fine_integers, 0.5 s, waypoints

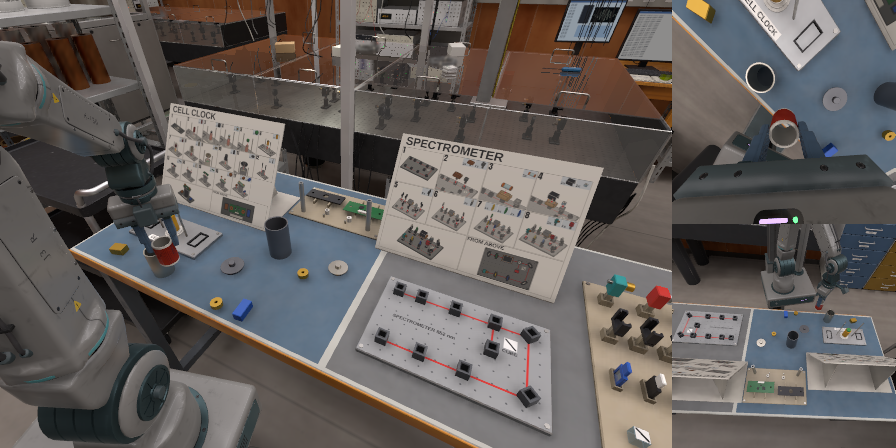R 358 137 137, 0 -1 -100, 61 -80 0, 40. Base. Camera -78 -333 595, 77 16 -62, 19 -98 -1
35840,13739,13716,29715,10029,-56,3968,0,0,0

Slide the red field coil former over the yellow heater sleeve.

52059,25624,15682,29769,10045,-5,3356,-3,1,1
